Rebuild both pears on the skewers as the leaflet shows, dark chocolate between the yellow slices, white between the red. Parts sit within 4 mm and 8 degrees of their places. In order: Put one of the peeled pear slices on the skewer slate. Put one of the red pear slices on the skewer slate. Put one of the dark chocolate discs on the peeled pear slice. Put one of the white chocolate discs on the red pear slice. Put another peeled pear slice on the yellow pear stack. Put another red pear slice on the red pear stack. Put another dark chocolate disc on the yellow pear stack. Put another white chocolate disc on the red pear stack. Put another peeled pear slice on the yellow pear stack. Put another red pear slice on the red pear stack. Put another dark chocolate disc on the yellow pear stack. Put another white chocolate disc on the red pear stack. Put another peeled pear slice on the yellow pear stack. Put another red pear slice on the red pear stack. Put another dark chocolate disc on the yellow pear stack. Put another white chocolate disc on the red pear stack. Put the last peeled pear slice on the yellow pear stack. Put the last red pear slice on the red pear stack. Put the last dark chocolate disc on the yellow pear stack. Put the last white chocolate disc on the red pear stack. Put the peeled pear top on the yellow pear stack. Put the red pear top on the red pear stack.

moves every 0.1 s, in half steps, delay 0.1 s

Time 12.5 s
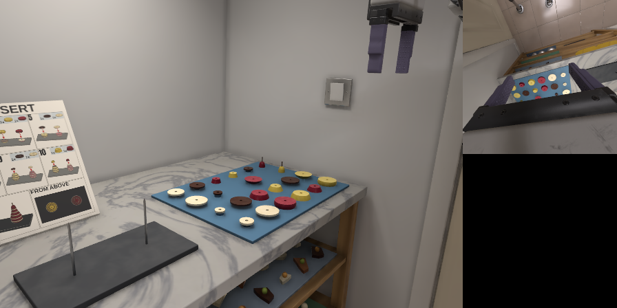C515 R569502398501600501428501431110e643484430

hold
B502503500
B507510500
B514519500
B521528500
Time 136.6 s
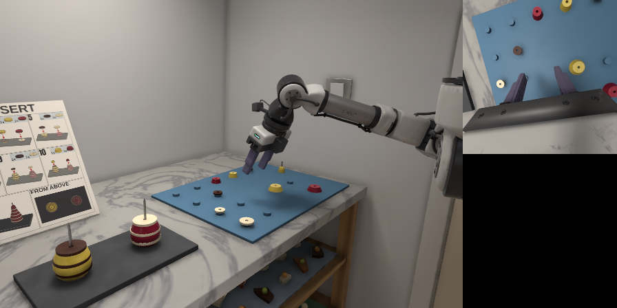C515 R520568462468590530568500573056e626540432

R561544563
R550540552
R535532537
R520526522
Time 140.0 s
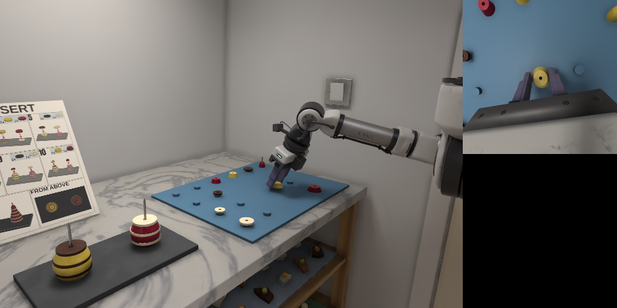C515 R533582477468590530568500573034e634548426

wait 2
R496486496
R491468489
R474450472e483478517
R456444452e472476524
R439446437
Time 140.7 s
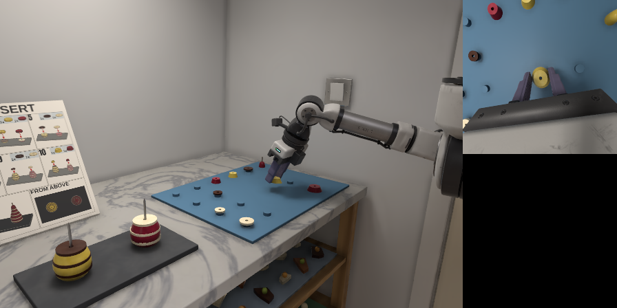C515 R529575473468590530568500573034e631544429

R431454428
R426462424
R426468420
R424472420
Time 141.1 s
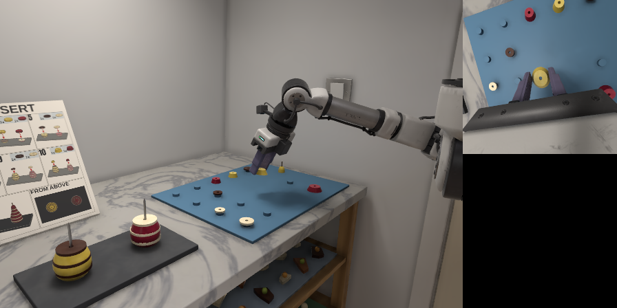C515 R517567460468590530568500573034e623539434

R424474420
R422476420
R422480420
R424482418
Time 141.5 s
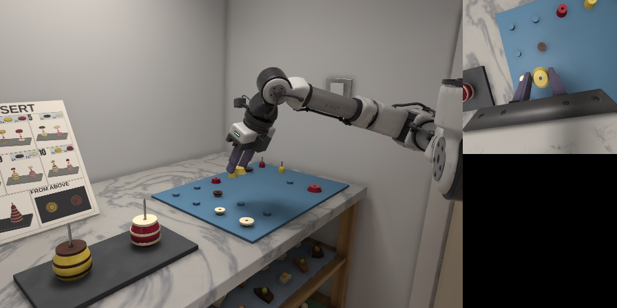C515 R502562443468590530568500573034e607532440

R424484418e397476514
R422484418e395482510
R422486420
R422488420
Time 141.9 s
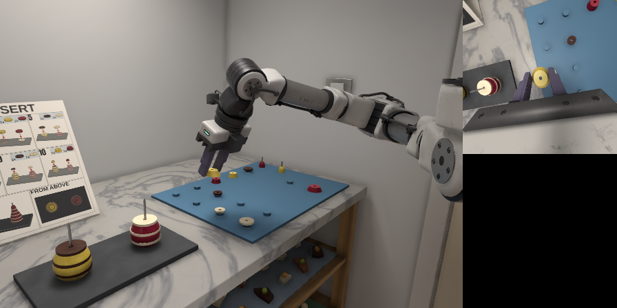C515 R486558426468590530568500573034e586527443

R422490420
R422490418
R424490418
R424492418
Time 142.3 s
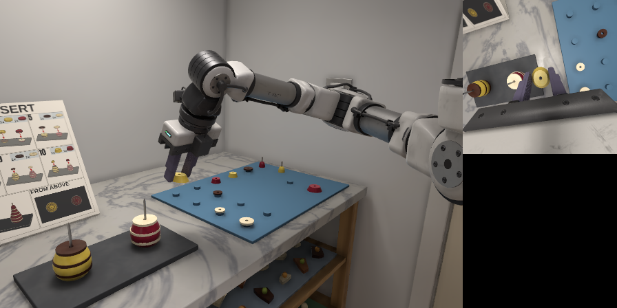C515 R471556410468590530568500573034e564522440

R422494418
R422496418
R422496418e402494448
R424498418
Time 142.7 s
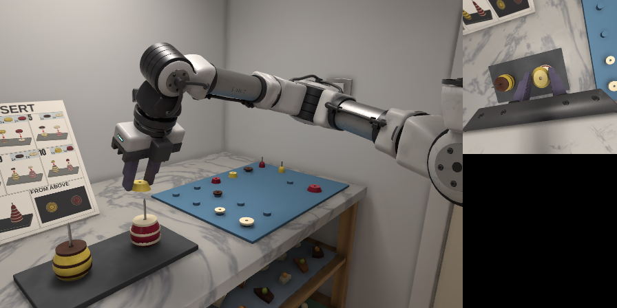C515 R455554393468590530568500573034e542518432

R426502420
R433506431500498500500
R444506443
R461510461500500500500
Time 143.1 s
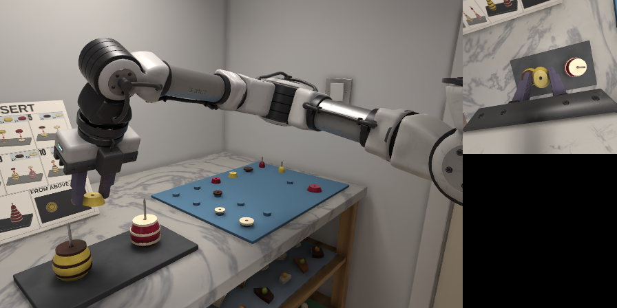C515 R440555376468590530568500573034e525517419

R476512474
R489508487
hold
R500500500
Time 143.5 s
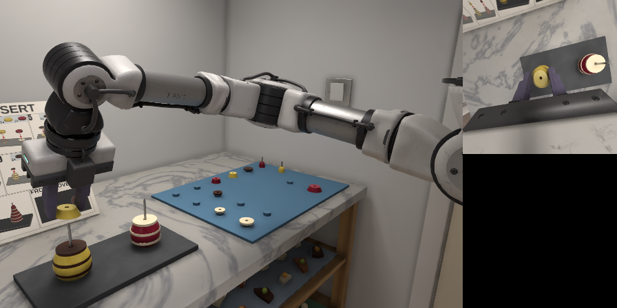C515 R434556370468590530568500573034e519517414

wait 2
R500508500
R500516500
R500524500
R500526500
